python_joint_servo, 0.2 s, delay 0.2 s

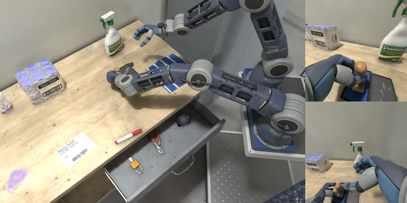R joints 1 27 -13 113 -17 -22 87, 814 -212 401, 66 47 -59, 56 -83 -3, 46, tips 12 10 104, 17 68 105, 4 68 105, -10 69 102. L joints -20 77 -22 48 100 40 -37, 927 -156 214, -6 -76 -65, -100 4 4, 9, tips 13 -24 105, 21 -45 106, 6 -48 105, -8 -36 47. Torso joints 627. Camera 694 669 1240, 3 -55 -84, -100 -9 2
right.servo_j([0.011, 0.477, -0.223, 1.969, -0.300, -0.375, 1.522])
right.gripper.move(0.046)
right.move_thumb(0.012, 0.010, 0.104)
right.move_index(0.017, 0.068, 0.105)
right.move_middle(0.004, 0.068, 0.105)
right.move_ring(-0.010, 0.069, 0.102)
left.servo_j([-0.355, 1.339, -0.380, 0.843, 1.751, 0.695, -0.641])
left.gripper.move(0.009)
left.move_thumb(0.013, -0.024, 0.105)
left.move_index(0.021, -0.045, 0.106)
left.move_middle(0.006, -0.048, 0.105)
left.move_ring(-0.008, -0.036, 0.047)
torso.move(0.627)

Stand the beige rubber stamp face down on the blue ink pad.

right.servo_j([0.011, 0.478, -0.222, 1.968, -0.300, -0.375, 1.523])
right.move_thumb(0.012, 0.010, 0.105)
left.servo_j([-0.362, 1.352, -0.403, 0.816, 1.711, 0.694, -0.599])
left.gripper.move(0.000)
left.move_thumb(0.015, -0.041, 0.100)
left.move_index(0.018, -0.037, 0.102)
left.move_middle(0.005, -0.040, 0.101)
left.move_ring(-0.008, -0.035, 0.047)
